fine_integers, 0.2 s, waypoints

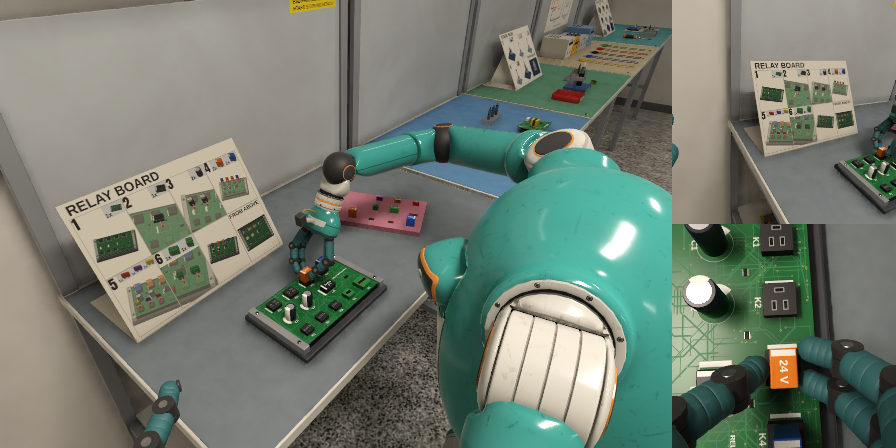R 464 -58 63, 11 45 -88, 98 -21 2, 16, tips 0 -17 145, 12 17 146, -12 15 147. L 349 479 326, 76 -64 -7, -64 -77 5, 126, tips 0 75 145, 12 -74 147, -12 -74 147. Base. Camera 61 555 664, 40 -74 -55, -88 -47 -1
46442,-5843,6327,-21692,-17649,-5584,1638,0,-1735,14484,1152,1682,14623,-1151,1543,14672,34884,47852,32647,18881,-6309,17245,12610,0,7515,14544,1152,-7410,14652,-1152,-7410,14652,0,0,0

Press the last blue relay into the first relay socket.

46410,-5968,8158,-21628,-17768,-5569,1784,0,-1789,14481,1152,1654,14610,-1151,1793,14672,34891,47859,32594,18886,-6301,17235,12610,0,7516,14543,1151,-7410,14652,-1152,-7410,14652,-20,-16,0
